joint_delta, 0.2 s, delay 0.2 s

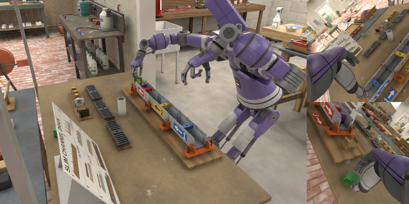R joints 114 70 -93 68 120 -58 -53, 561 -430 57, 0 0 -100, 75 66 0, 36, tips 15 21 125, 23 72 126, 6 72 126, -10 40 66. L joints 149 74 -84 106 93 -87 24, 477 324 318, 0 0 -100, -98 17 0, 78, tips 15 0 124, 24 -93 125, 6 -93 125, -10 -40 66. Torso joints 397. Base. Camera 908 1190 728, -24 -85 -47, -96 27 0

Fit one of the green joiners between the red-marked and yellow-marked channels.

R483497502496505514490500t500499500i500500500m500500500r500500499 L500500500500500500500501t500500500i500500500m500500500r500500499 B500500500
